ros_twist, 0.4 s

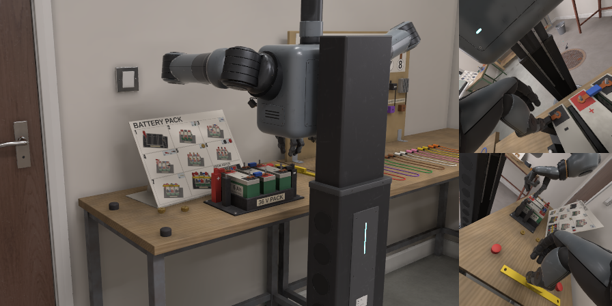R 379 -402 152, 0 -1 -100, 1 100 -1, 26, tips 16 26 123, 25 68 124, 6 68 125, -13 41 66. L 231 -95 169, 1 0 -100, 100 3 1, 25, tips 16 -25 124, 25 -67 124, 6 -67 124, -13 -40 66. Base. Camera -999 1084 538, 78 -59 -22, -61 -80 0

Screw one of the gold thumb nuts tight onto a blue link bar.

right_twist: {linear: {x: 0.000, y: -0.001, z: 0.002}, angular: {x: 0.00, y: 0.00, z: 0.00}}
right_gripper: {position: 0.025}
right_thumb: {thumb_x: 0.000, thumb_y: 0.000, thumb_z: 0.000}
right_index: {index_x: 0.000, index_y: 0.000, index_z: 0.000}
right_middle: {middle_x: 0.000, middle_y: 0.000, middle_z: 0.000}
right_ring: {ring_x: 0.000, ring_y: 0.000, ring_z: 0.000}
left_twist: {linear: {x: 0.002, y: 0.000, z: 0.003}, angular: {x: 0.00, y: 0.00, z: 0.00}}
left_gripper: {position: 0.025}
left_thumb: {thumb_x: 0.000, thumb_y: 0.000, thumb_z: 0.000}
left_index: {index_x: 0.000, index_y: 0.000, index_z: 0.000}
left_middle: {middle_x: 0.000, middle_y: 0.000, middle_z: 0.000}
left_ring: {ring_x: 0.000, ring_y: -0.001, ring_z: 0.003}
cmd_vel: {linear: {x: 0.000, y: 0.000}, angular: {z: 0.000}}
